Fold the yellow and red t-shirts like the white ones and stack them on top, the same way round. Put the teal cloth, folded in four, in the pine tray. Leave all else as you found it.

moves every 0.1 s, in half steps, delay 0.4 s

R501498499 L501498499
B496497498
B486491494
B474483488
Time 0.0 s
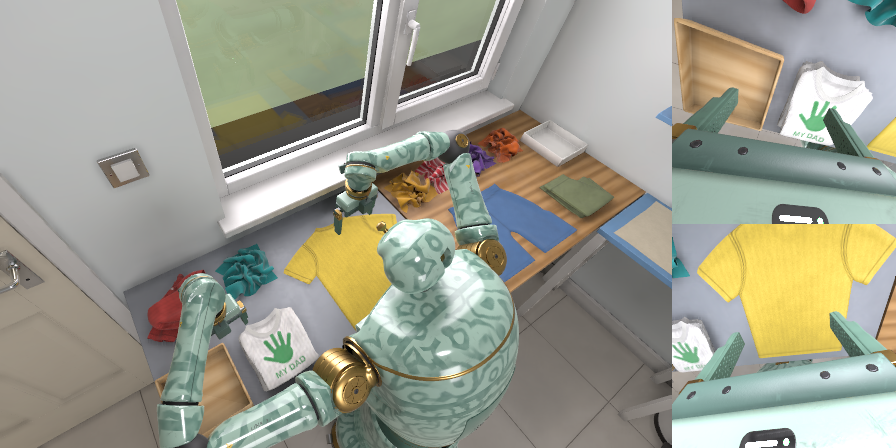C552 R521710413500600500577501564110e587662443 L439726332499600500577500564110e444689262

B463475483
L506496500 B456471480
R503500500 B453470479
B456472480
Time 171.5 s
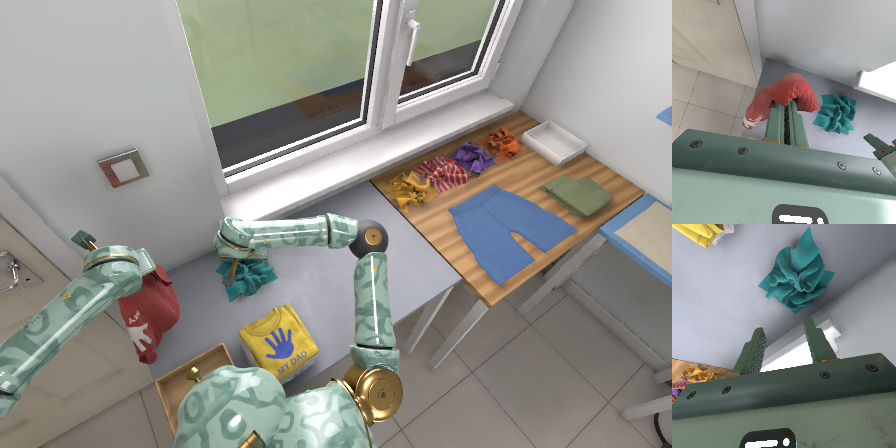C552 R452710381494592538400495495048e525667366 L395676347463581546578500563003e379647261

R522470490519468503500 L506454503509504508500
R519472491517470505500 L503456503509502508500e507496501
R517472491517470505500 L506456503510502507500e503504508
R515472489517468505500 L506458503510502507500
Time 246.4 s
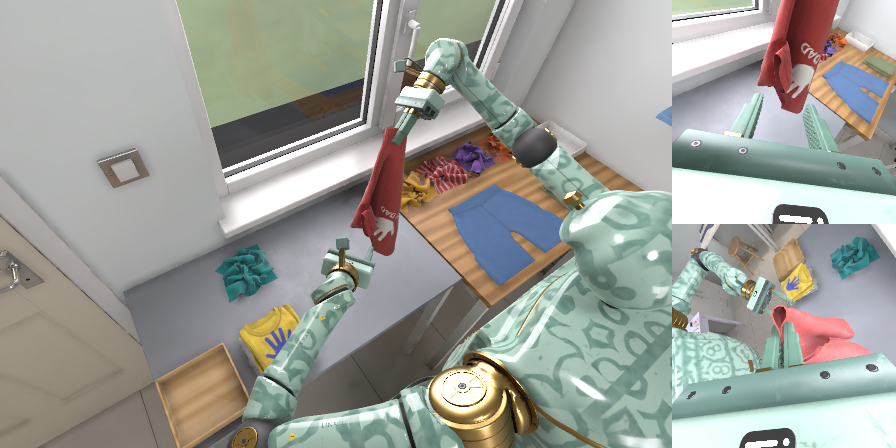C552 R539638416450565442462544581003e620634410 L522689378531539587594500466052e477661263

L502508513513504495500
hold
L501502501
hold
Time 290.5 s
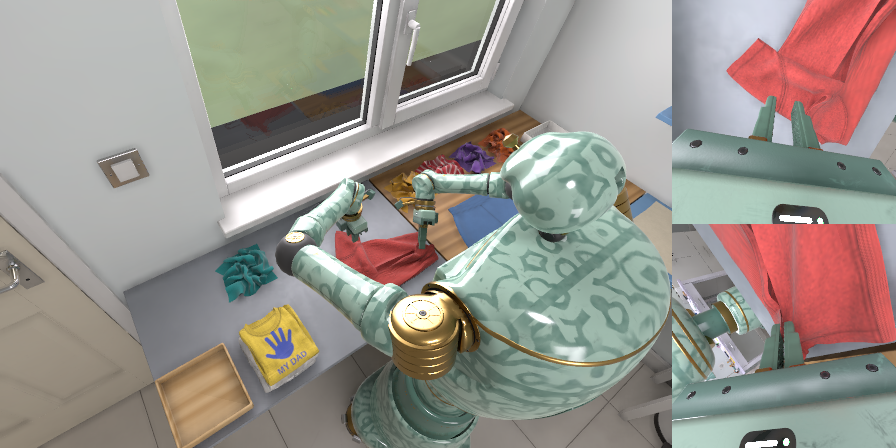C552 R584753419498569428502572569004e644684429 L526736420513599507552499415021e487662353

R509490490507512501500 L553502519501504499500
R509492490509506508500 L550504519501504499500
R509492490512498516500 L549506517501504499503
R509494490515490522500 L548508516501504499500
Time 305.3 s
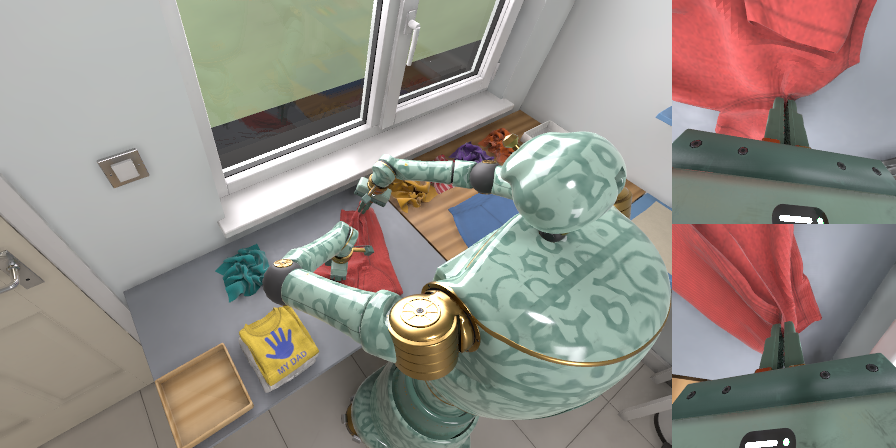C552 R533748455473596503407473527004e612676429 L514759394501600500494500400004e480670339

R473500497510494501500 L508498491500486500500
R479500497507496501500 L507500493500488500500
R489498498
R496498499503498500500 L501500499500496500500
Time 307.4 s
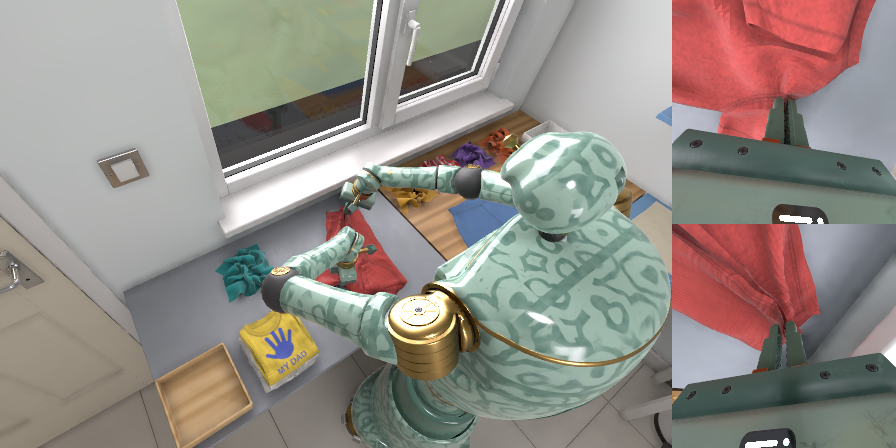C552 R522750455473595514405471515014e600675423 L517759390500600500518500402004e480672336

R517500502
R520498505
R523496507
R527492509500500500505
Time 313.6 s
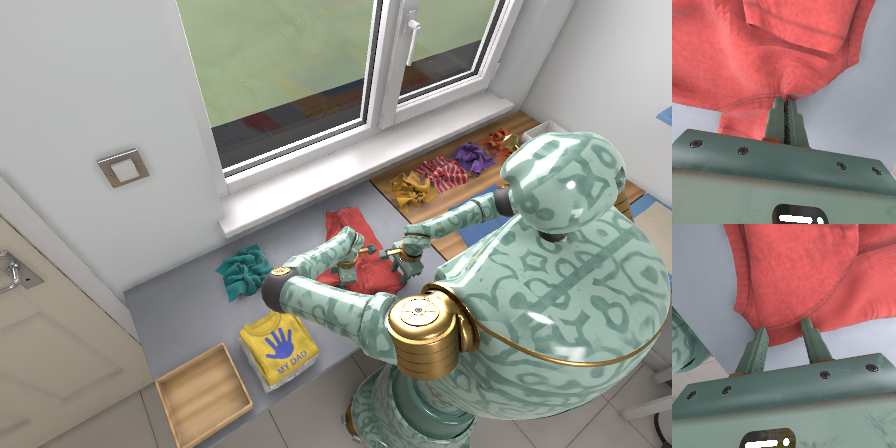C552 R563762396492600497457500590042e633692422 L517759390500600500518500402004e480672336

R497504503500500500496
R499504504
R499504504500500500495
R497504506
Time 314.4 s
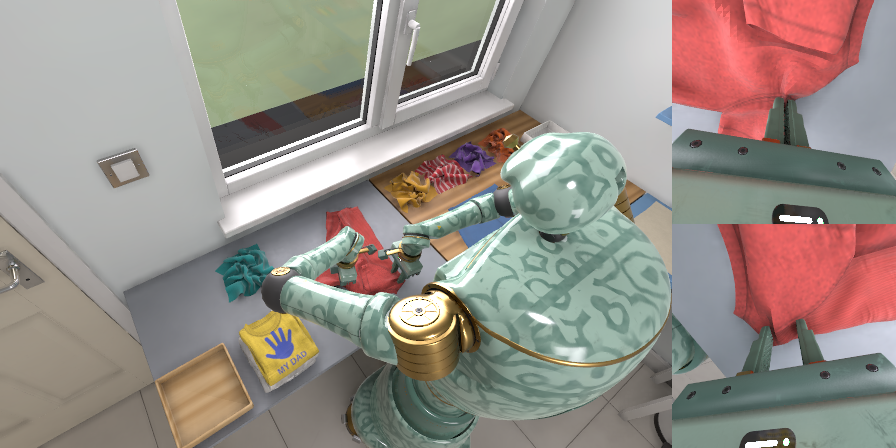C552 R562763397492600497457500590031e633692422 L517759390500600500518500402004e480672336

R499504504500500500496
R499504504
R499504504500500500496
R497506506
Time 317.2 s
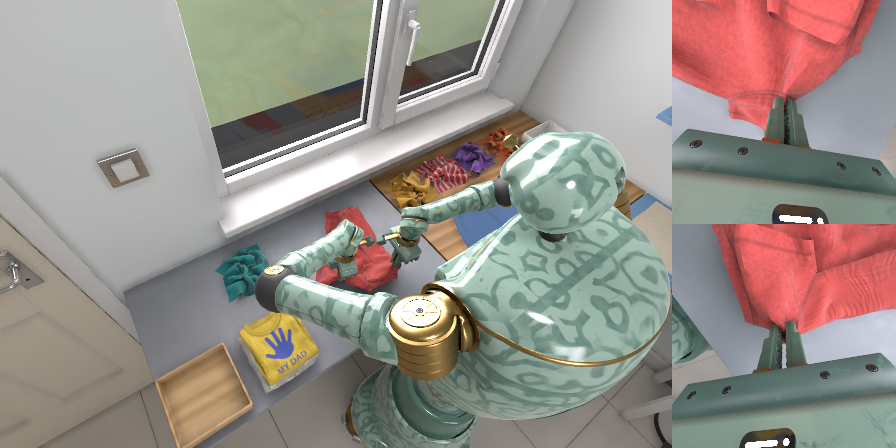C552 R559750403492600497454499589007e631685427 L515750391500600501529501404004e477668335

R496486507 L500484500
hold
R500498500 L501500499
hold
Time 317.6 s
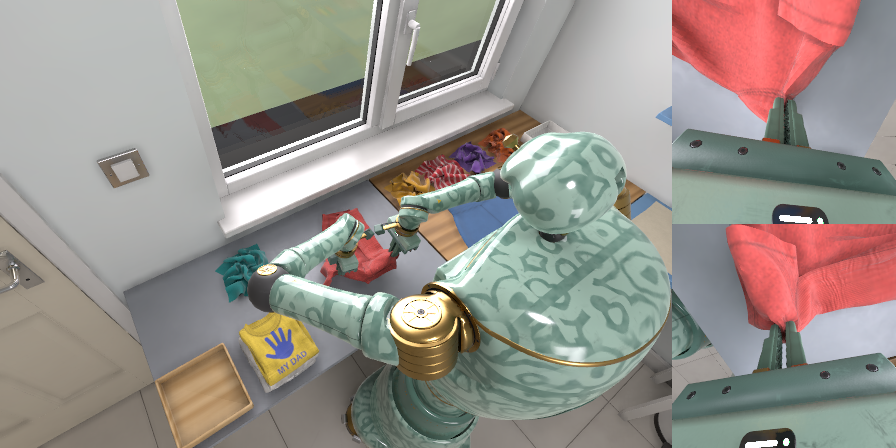C552 R556742407490600500453495588007e629681430 L514743391498600504536505407004e474665333

hold
hold
R497490503503498500500 L499490501503498500500
R495478509504498501500 L496478504503496500500
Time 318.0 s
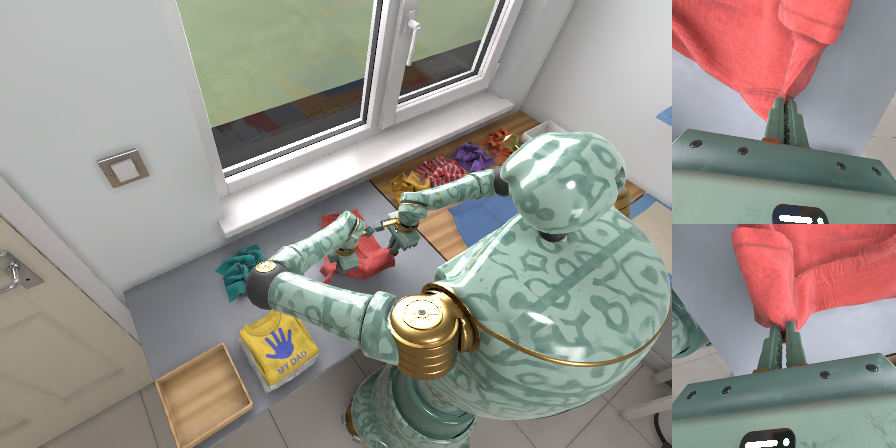C552 R555740408490599500453495588007e629680431 L514741391498600504537505407004e473663334

R492466512503496503500 L493468507504494501500
R489460515503496503500 L492464509506492500500
R487454518506496503500 L491456510506490500500
R485448519506496503500 L491450513506490500500
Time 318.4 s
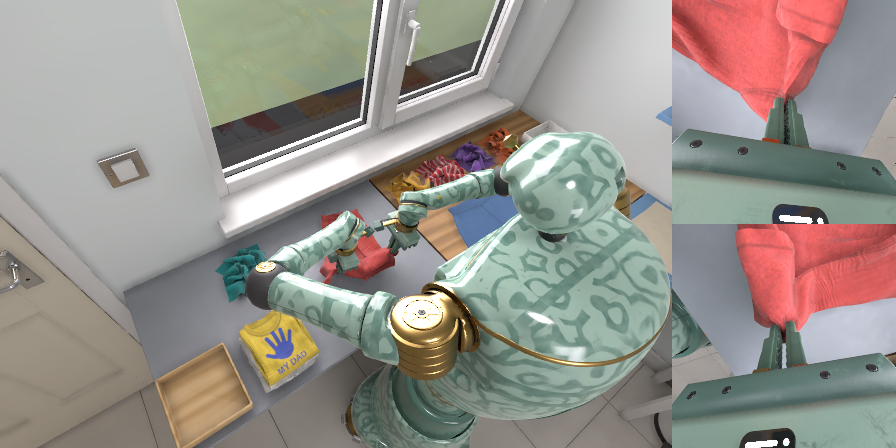C552 R555739408490599501452495588007e629679431 L514740391498600505537506407004e473663333

R484442523506494503500 L488446516507488501500
R481438526506494503500 L485442519508488500500
R479436529507494504500e485450519 L484438521510486501500
R477432531507494504500e485436522 L483434522510486501500
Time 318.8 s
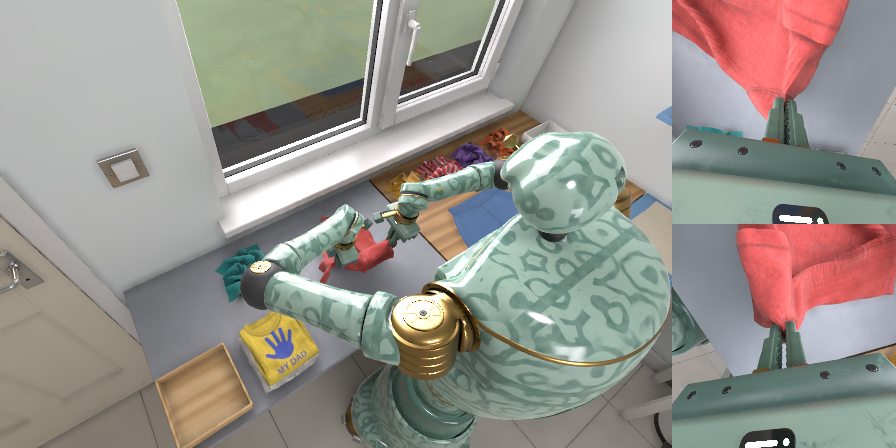C552 R553731411488599503450491586007e627675434 L512732393497600509542509410004e471659332

R478430534509494505500e487436520 L483432525509490502500
R475426537509496505500e487446515 L480430528509492502500
R474426541509498505500 L477428531509496502500
R472426542509498505500 L475426534509498505500
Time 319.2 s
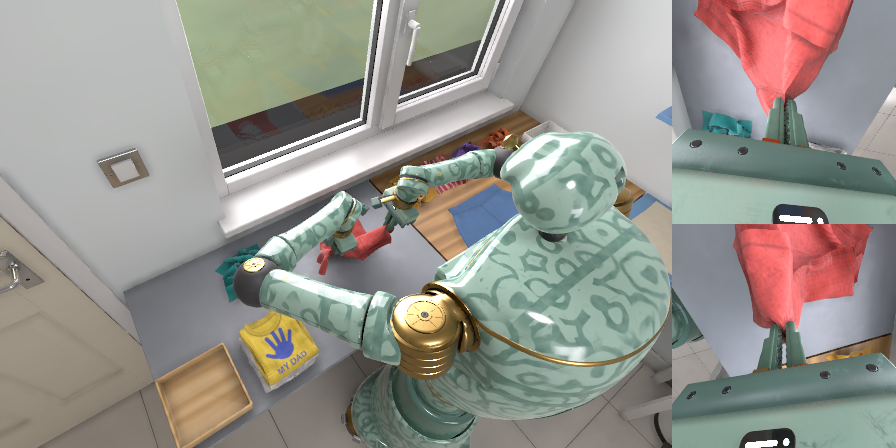C552 R549719417485599507447486584007e625666437 L509720397496599514550514414004e469654331

R471426544509500505500 L475426537509500505500
R472428545509500505500 L476428538509500505500
R472430545509500505500 L474430538509500505500
R472430542509500505500 L474430538507500507500
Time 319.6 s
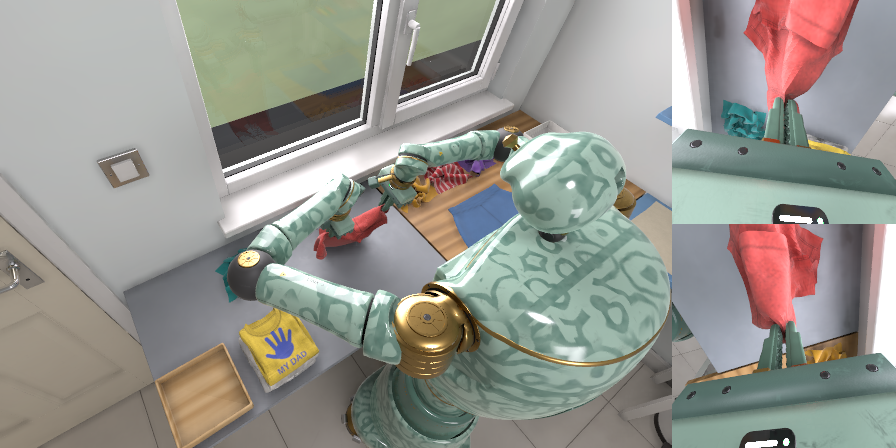C552 R543704425481597512445479581007e622654441 L505706402494598520554520419004e468647331

R472432540509500505500 L475432537507500507500
R475434539507500504500 L478434536509500505500
R478440536507500504500 L478440534509500505500
R478444534507500507500 L478442534509498505500
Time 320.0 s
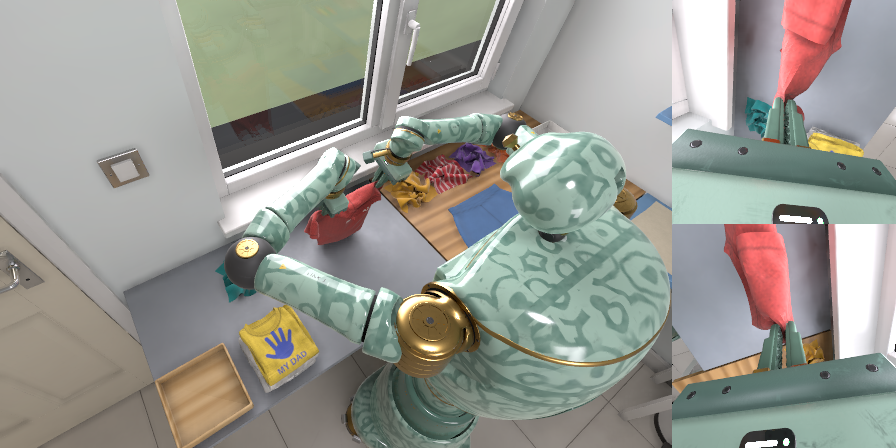C552 R537689434478596518446472580007e619645442 L499691410490596526553527420004e468639333

R480448531507500507500 L479446532507498504500
R483452528507500504500 L482452529507500504500
R484458523506500503500 L484458526506500505500
R484462521506500503500 L485464522504500504500
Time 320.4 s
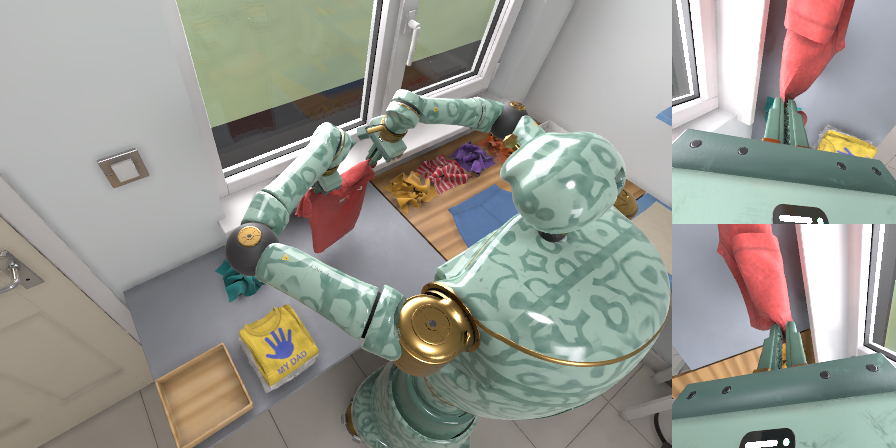C552 R531675443475594523447467578007e615637441 L494678417486594531552533421004e469632335

R488470519504500504500 L488468519504500504500
R492476515504500504500 L491476516
R496486507 L496486507
L499494501503500500500
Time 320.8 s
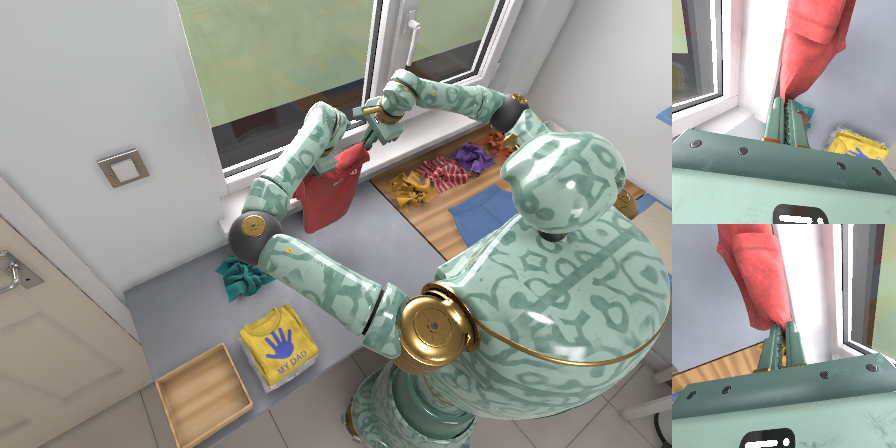C552 R527665449472592527448462577007e612631440 L490667424483592535551538423004e471627338

hold
hold
hold
hold
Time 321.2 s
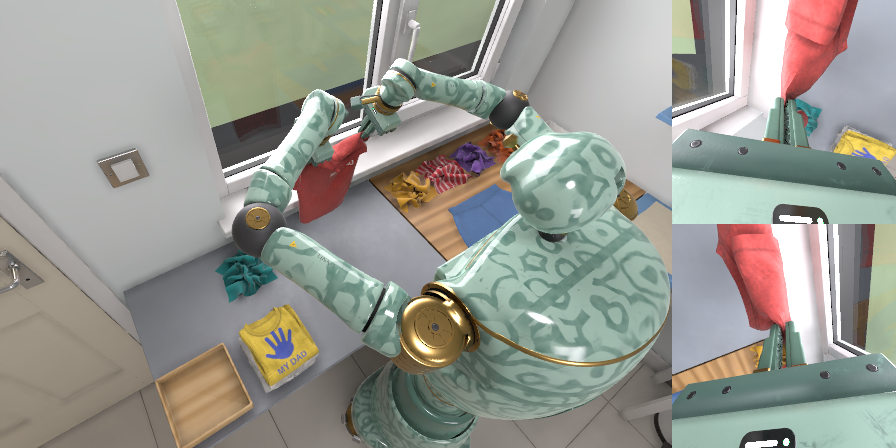C552 R525660452470591529449459576007e611628439 L488663427482591536551540424004e473625340

hold
L501498499
R500500500 L501500501
R496506507 L498506509
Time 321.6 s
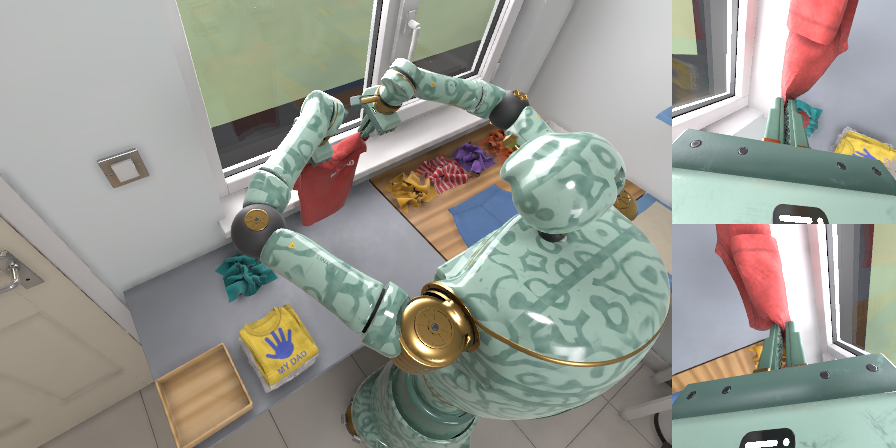C552 R525660452470591529449459576007e611628439 L487663427482591537551541424004e472625339

R492514515501500501500 L491512516501500501500
R490520520 L488520519
R488524522501500501500 L487524520503500503500
R487528520503500503500 L490528520
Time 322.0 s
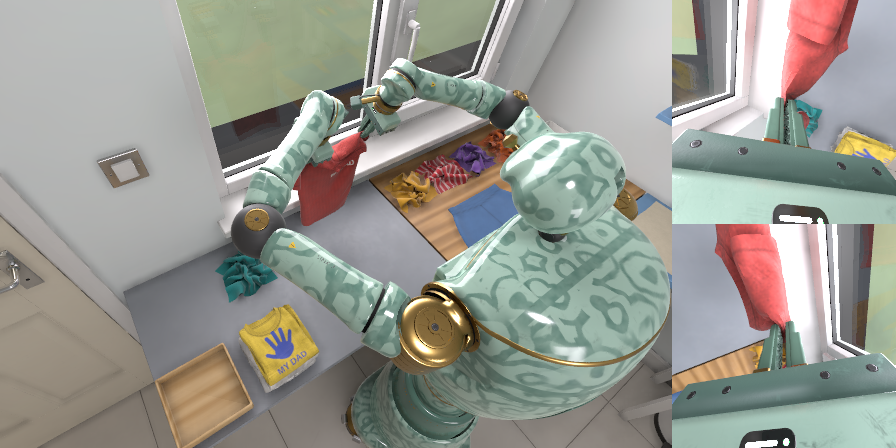C552 R525660452470591529449459576007e611628439 L488663427482591537551541424004e473625339

R490534517 L490534517503500503500
R492542515 L492542515e502518504
R496548510 L495548509
R500552500 L500550500
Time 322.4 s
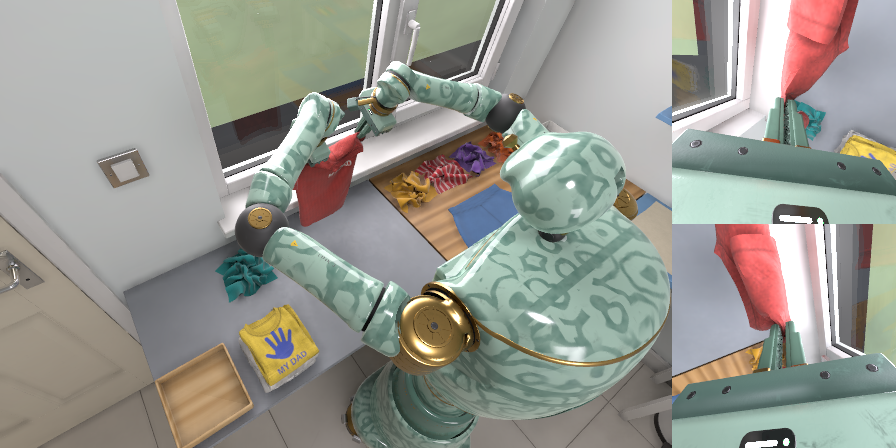C552 R523664456470590530449458575007e610631439 L485667431481591538550542424004e473627342

R507550490500502500500 L507552490499500499500
R517548475499500499500 L516550474496500499500
R524546462497500497500 L522546461494500497500
R529546456496500496500e523512507 L529546453496500496500
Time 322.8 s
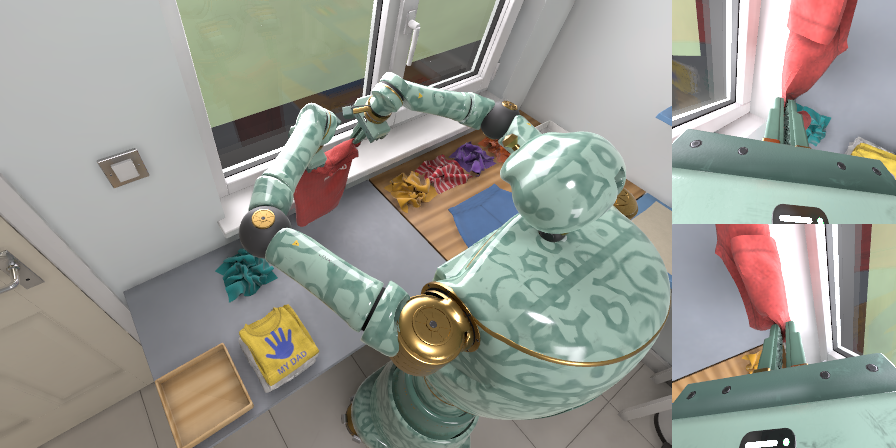C552 R521673459469590531450457575007e609636438 L483675434480590539550543425004e474632343

R529544456496500496500e523508507 L529544453496500496500
R530546455494500497500e524516506 L529546453
R530548452494500497500 L530548452494500497500
R530550452494500497500 L532550450494500497500
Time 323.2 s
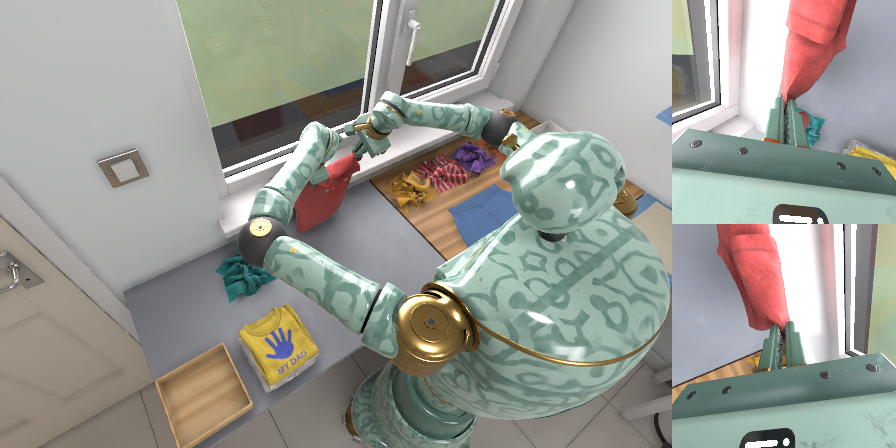C552 R524684455470591530449459576007e612643439 L486686430481591537550541424004e472637341

R530550452496500496500 L530550452493500496500
R530550455494500495500 L529550453494500495500
R530550455493500496500 L530550452494500495500
R529550453494500497500 L530550452494500497500
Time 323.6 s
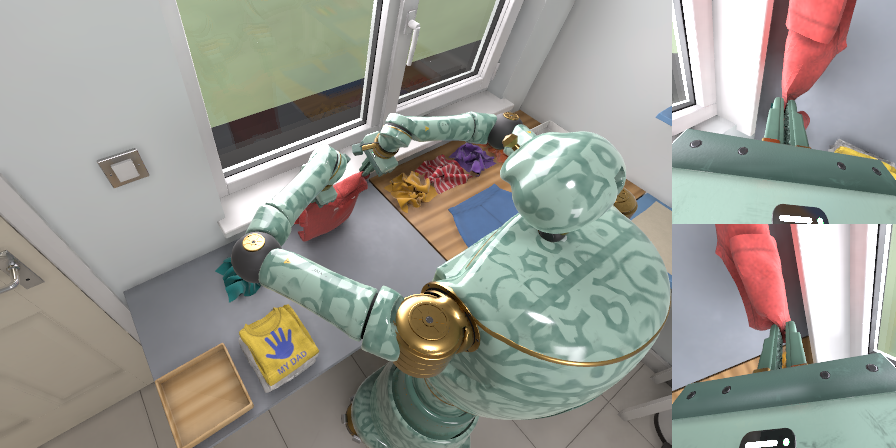C552 R530694445472592526449462577007e617646441 L492696421483592534551538423004e470642336

R530550452496500496500 L530550452494500497500
R530548455496500496500 L529548453494500497500
R530548455496500496500 L529548453494500497500
R529548456494500497500 L530548455496500496500
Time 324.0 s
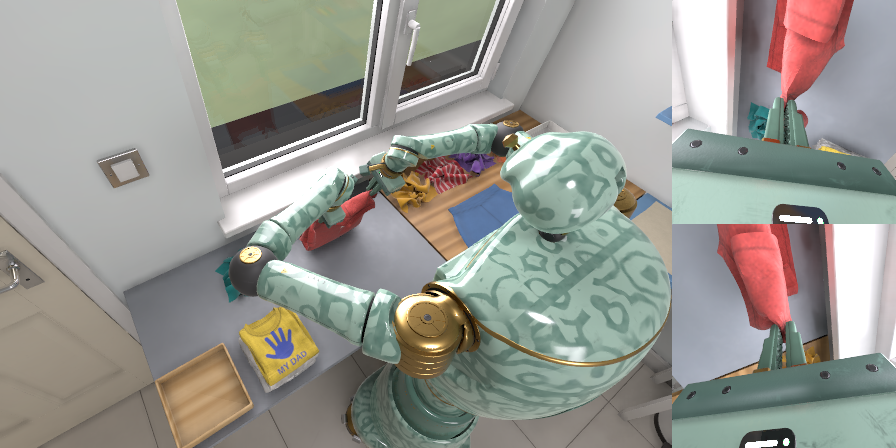C552 R536705436474594523448467579007e620652441 L499707411486594531552533422004e469647332

R528548458493500496500 L529546456496500496500
R526546456 L526546456494500497500
R525542458496500496500 L525544458494500497500e502518491
R525542461496500496500 L525540461496500496500
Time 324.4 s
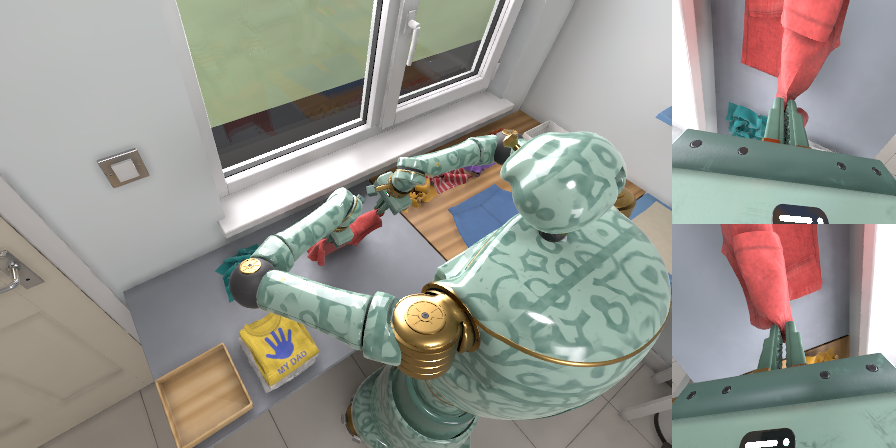C552 R543715426477595520447471580007e623659440 L505717401488596527553529420004e468653329

R524540465496500496500 L524540462496500496500
R522538466494500497500 L522538464496500496500
R521536468 L522534466494500497500
R520534469497500497500 L520532469
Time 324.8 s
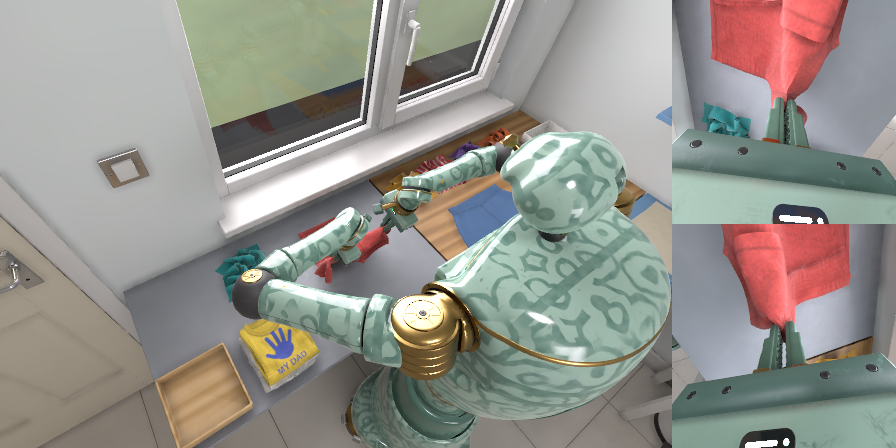C552 R548725417479596516446475581007e625665438 L511727392490597523554525419004e469659327

R517528472497500497500 L519528474497500497500
R514526475496500499500 L514526475497500497500
R513522480496500499500 L515522478497500497500
R513520482497500497500 L512520481
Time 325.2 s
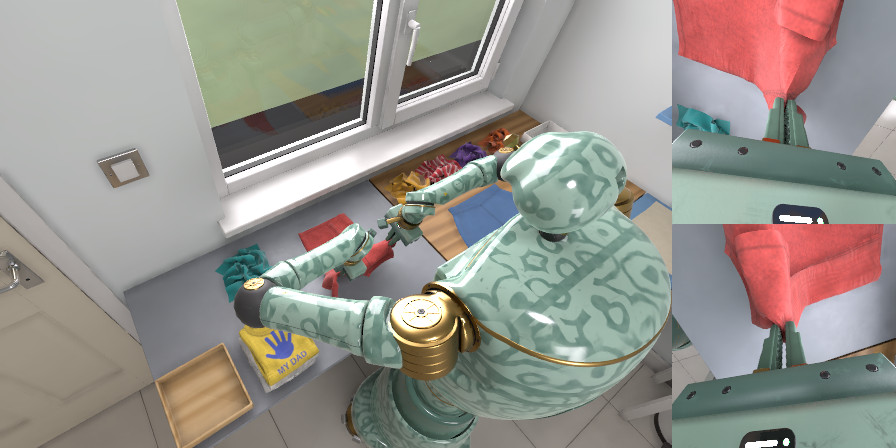C552 R553733410481597513446479581006e627671436 L516735385493598520554521419004e470663324

R509514487 L509514487499500499500
hold
hold
hold
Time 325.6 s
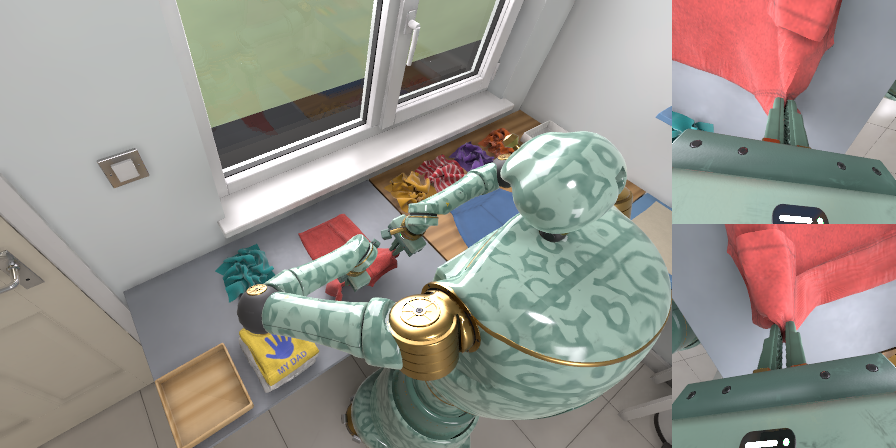C552 R557739405482598510446482582006e629675434 L519741380494598518555518418004e471667323

hold
hold
hold
R501500499
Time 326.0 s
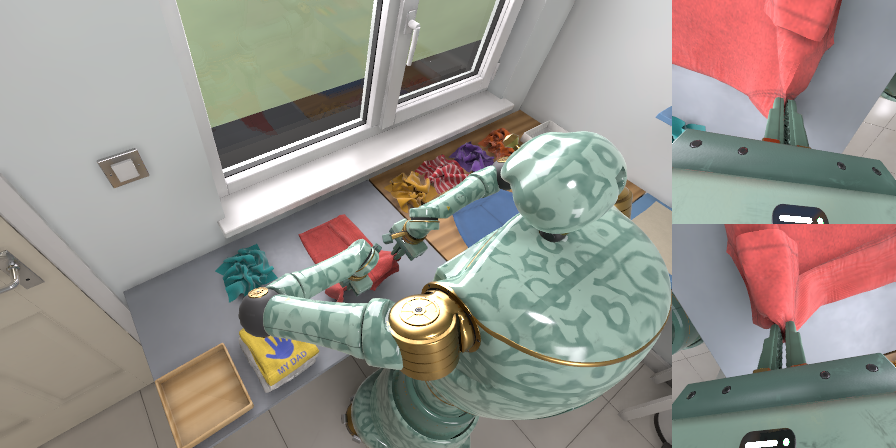C552 R558741403483598510445482582006e629676433 L520743378495598517555517418004e471668322

L501500499
R503500497499500499500 L501500496496500502500
R504502493494500497500 L505500491490500502500
R507504490488500495500 L508502488485500502500
R508506488487500494500 L509504484482500502500
R509508484485500492500 L510506483478500504500
R510512483483498490500 L509506481475500504500
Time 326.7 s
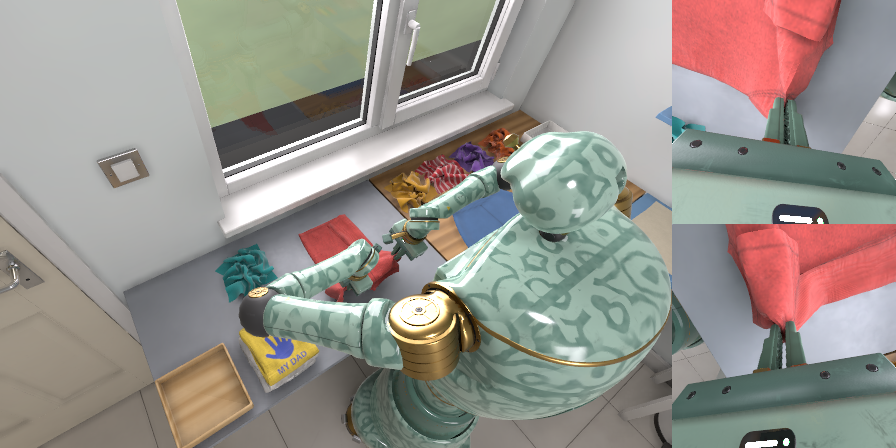C552 R558741403484598510445483582006e629676433 L520743378495598516555517418004e471668323

R512514481480498490500 L510510480472500504500
R512516481478500488500 L512512481469500504500
R510518483478500488500e494506497 L510514483468500506500
R509520484478500488500 L508514485468500506500e531498549
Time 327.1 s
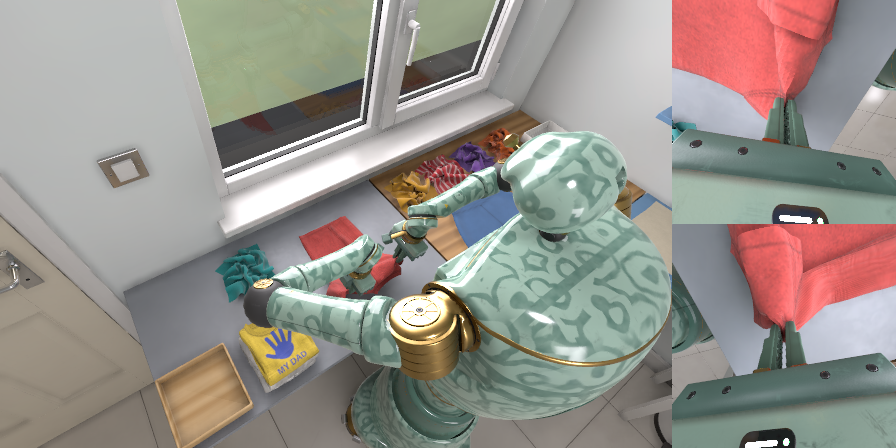C552 R560742401488599501445492583006e629677433 L522744375493600504554507416004e473668328

R508522488483500490500 L504516490471500506500
R507526490488500492500 L504520493479502505500
R505528491491500495500 L503526494486502506500
R504530493493500496500 L503528494488502508500
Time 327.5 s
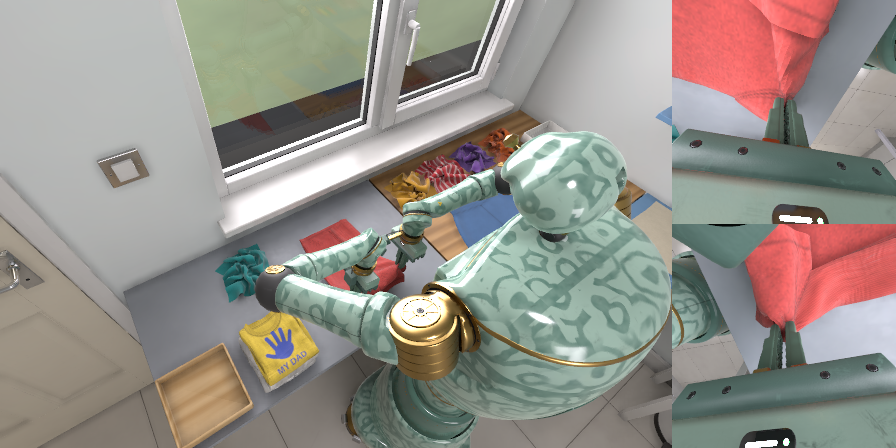C552 R562746397497599486445510583006e629679432 L524747371490598482554490417004e478669336

R501528496499500499500 L503526500494502503500
R500526500506500503500 L501526501507500498500
R499522501512500505500 L499524504517498496500
R499520501513500506500 L499522504520498496500
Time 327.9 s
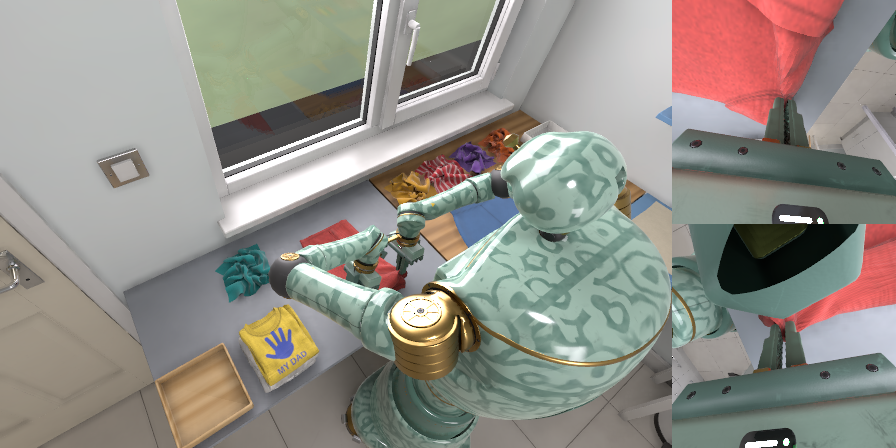C552 R563751395503597477446521581006e628681430 L525751370486593466554479419004e484670344

R497518503513500506500 L500518506520498496500
R499516504512500505500 L499516504520498496500
R497514503509500505500 L499512504517500496500
R499510501509500505500 L499510501511500497500
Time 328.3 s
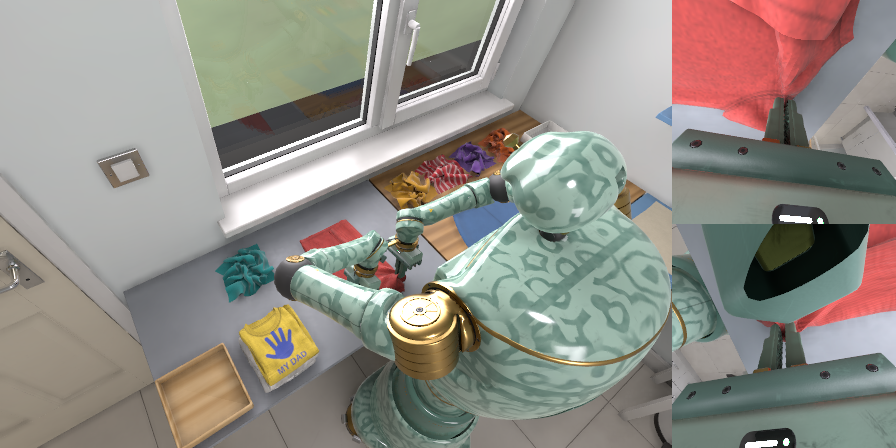C552 R563757395502598479446519582006e628684428 L525757370486594469554481418004e485673343

R499506501 L499506501507498498500
hold
hold
hold
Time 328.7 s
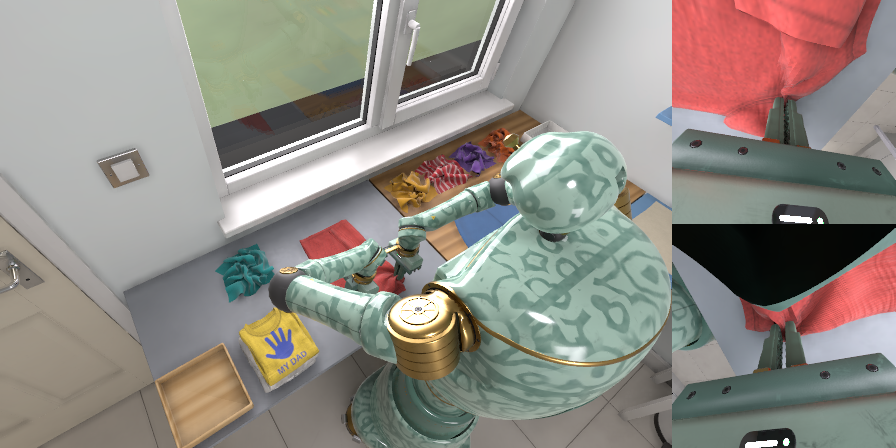C552 R563761396498599487445510583006e629685427 L525760371488598481555491417004e483675338

hold
R503500497504500501508
R505500494507500504518
R507502493509500505500
R505502491509500505510
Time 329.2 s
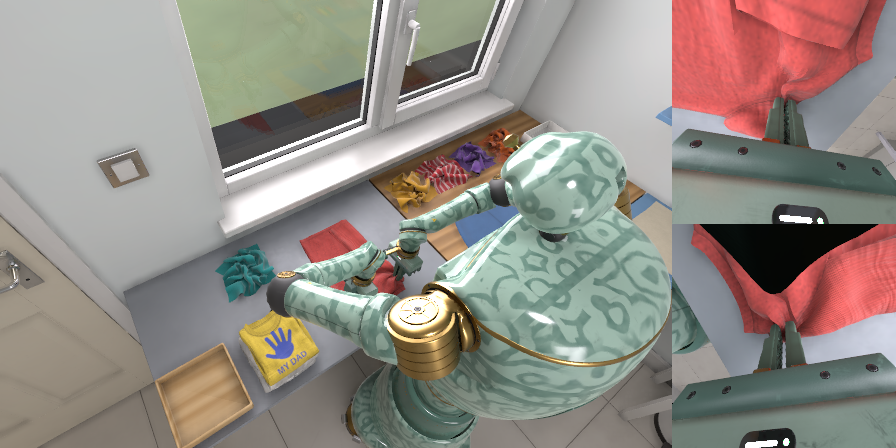C552 R563762396497599489445507583006e629686426 L525761371489598484556493417004e482676336

R507502490
R508502488501500501510
R507500490
R507500490500500500508
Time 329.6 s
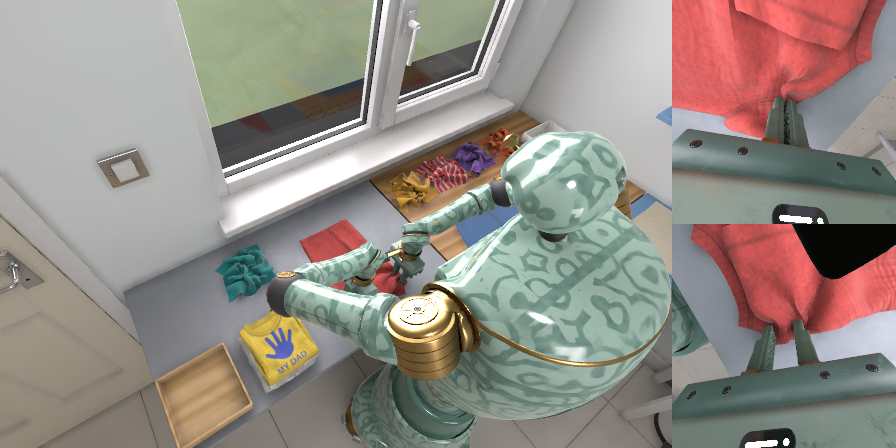C552 R564762395494600493444503583024e630686426 L525761371489598484556493417004e482676336

R508500491
R507498493
R504482496
R501464499500500503500
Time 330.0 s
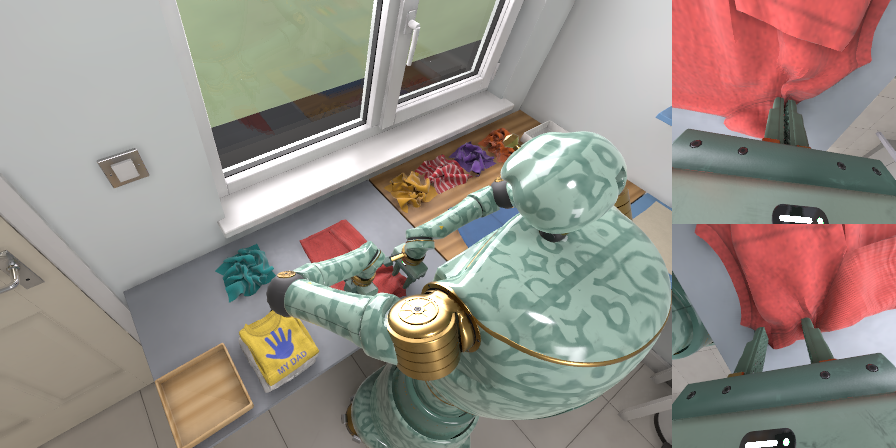C552 R565762393493600495444500583044e631687426 L525761372489598484556493417004e482676336

R500452503499500504500
R502446510497500503497
R504446525496500504500
R506448544496500507500
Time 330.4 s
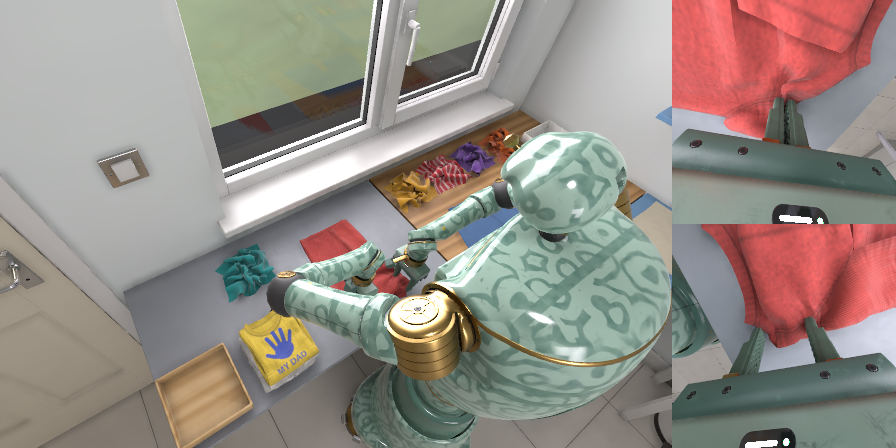C552 R566761391493600495444500583052e632687426 L525761372489598484556493417004e482676336

R509452565496500507500
R508452580495500506495
R507456587493500507500e544456523
R507460587495500509500
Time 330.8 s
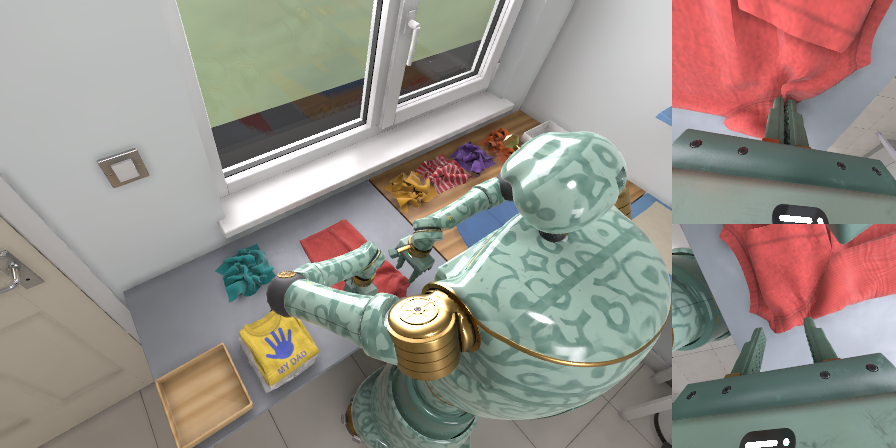C552 R566750394490599493444500583049e635682430 L525761371489598484556493417004e482676336

R504464582496500507500
R501466576496500504497
R496470572496500504500
R496476564
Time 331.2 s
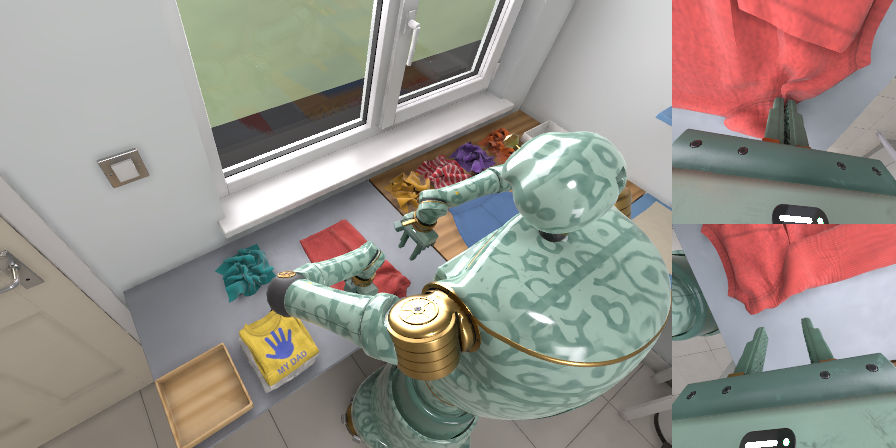C552 R567740409484598490445500583044e644674435 L525761372489598484556493417004e482676336

R497482551500500503500
R496486540500500503500
R498492523
hold
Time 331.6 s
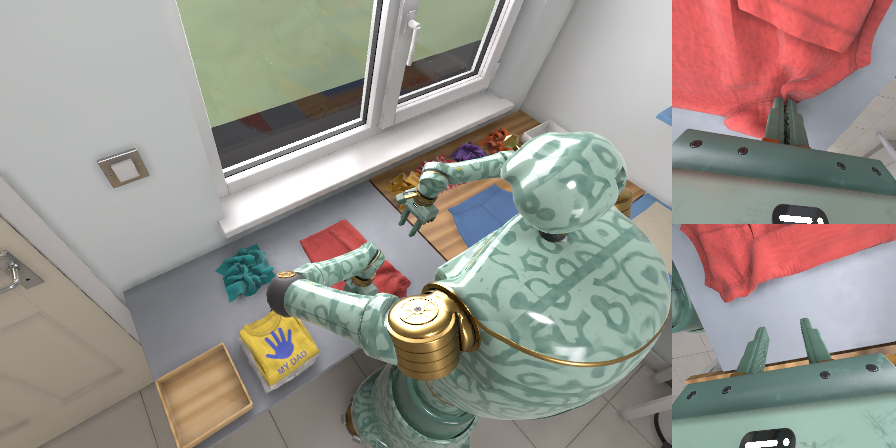C552 R567733426480597487445500583041e649668438 L525761372489598484556493417004e482676336

R500500500500500500500
hold
hold
L501494501499502504500
